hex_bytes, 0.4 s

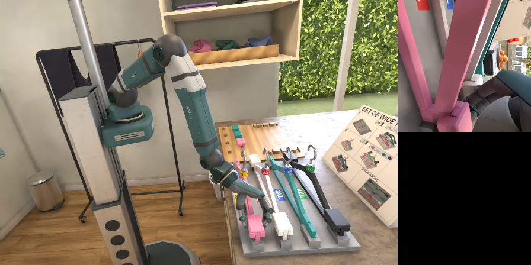R 118 535 510, 2 76 -65, 100 1 4, 39, tips 16 18 124, 20 71 125, 4 71 126. Base. Camera 603, -4 39 92, 99 10 0

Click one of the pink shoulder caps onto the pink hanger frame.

74E7FA72F80080080061D8027858038018938037FF8A4803800800800
